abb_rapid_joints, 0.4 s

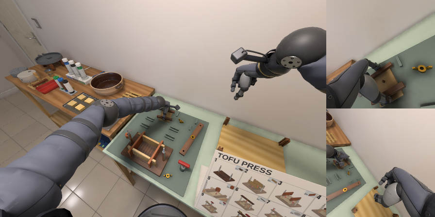R joints 87 56 -63 119 67 -94 58, 514 -220 1223, 0 0 -100, 100 0 0, 17, tips 15 24 124, 15 69 125, 6 43 74, -10 40 66, -22 39 60. L joints 74 5 -115 42 65 -31 52, 710 46 856, 0 0 -100, -98 19 0, 86, tips 15 4 124, 23 -97 127, 6 -97 125, -10 -40 66, -22 -39 59. Torso joints 801. Base. Camera 130 8 1513, 69 7 -72, 10 -99 0
T_ROB_R: MoveAbsJ [86.9,55.5,-63.3,119.2,67.5,-93.7,57.8], vmax, fine, tool0;
T_ROB_R: g_MoveTo 16.5;
T_ROB_R: Set_thumb [15.0,24.5,124.2];
T_ROB_R: Set_index [15.0,68.6,125.5];
T_ROB_R: Set_middle [6.5,43.4,74.3];
T_ROB_R: Set_ring [-9.7,40.1,65.9];
T_ROB_R: Set_little [-21.6,39.2,60.0];
T_ROB_L: MoveAbsJ [73.8,4.7,-114.9,42.0,65.4,-31.1,51.8], vmax, fine, tool0;
T_ROB_L: g_MoveTo 86.1;
T_ROB_L: Set_thumb [14.9,4.3,123.7];
T_ROB_L: Set_index [23.4,-96.7,127.0];
T_ROB_L: Set_middle [5.9,-97.0,125.0];
T_ROB_L: Set_ring [-9.9,-40.0,65.8];
T_ROB_L: Set_little [-21.5,-39.2,59.4];
Set_torso [801.1];
Set_base [0.0,0.0,0.0];

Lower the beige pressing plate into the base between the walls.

T_ROB_R: g_MoveTo 16.2;
T_ROB_R: Set_thumb [15.3,24.6,123.9];
T_ROB_R: Set_index [15.5,69.3,125.2];
T_ROB_R: Set_middle [6.6,43.4,74.8];
T_ROB_R: Set_ring [-10.4,40.2,65.7];
T_ROB_R: Set_little [-21.4,39.2,60.1];
T_ROB_L: MoveAbsJ [73.7,4.8,-115.0,42.2,65.0,-31.0,52.2], vmax, fine, tool0;
T_ROB_L: g_MoveTo 70.8;
T_ROB_L: Set_thumb [14.8,-6.4,125.2];
T_ROB_L: Set_index [23.3,-100.9,126.2];
T_ROB_L: Set_middle [5.9,-91.9,125.9];
T_ROB_L: Set_ring [-10.0,-40.1,65.4];
T_ROB_L: Set_little [-21.0,-39.2,58.9];
Set_base [-0.2,0.0,0.0];
